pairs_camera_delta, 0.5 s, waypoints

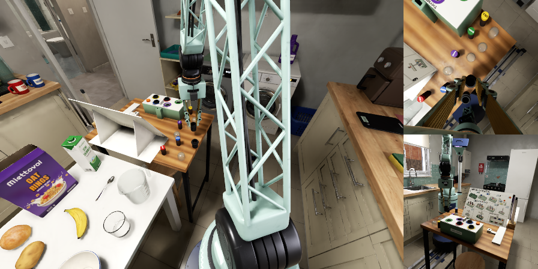R -48 -72 873, 0 72 69, 98 -14 15, 32. Base. Camera 659, 0 -73 -69

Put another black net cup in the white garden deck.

position x=-106 y=-135 z=+44 rotation rx=+0.0 ry=-15.9 rz=-15.1 grip=-5 | base forward=+0 left=+0 turn_left=+0.0
